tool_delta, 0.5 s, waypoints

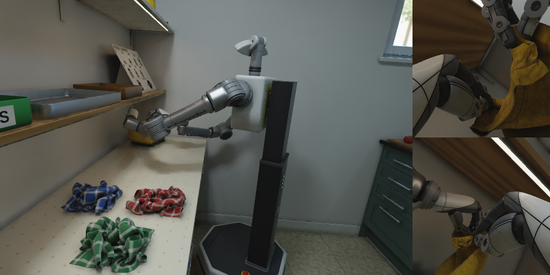R -363 317 1518, -82 56 11, -55 -83 10, 0, tips 19 51 132, 24 61 136, 6 62 137, -11 53 131. L -487 319 1553, -41 47 78, -10 83 -55, 0, tips 18 -46 133, 25 -58 136, 6 -55 135, -11 -51 131. Base. Camera 1313, 2 26 97, 100 -7 0

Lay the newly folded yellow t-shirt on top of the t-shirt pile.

R431467511510486516500t503528484i496477489m499484492r500500500 L547490559487504496500t504465481i495523489m499511495 B500500500
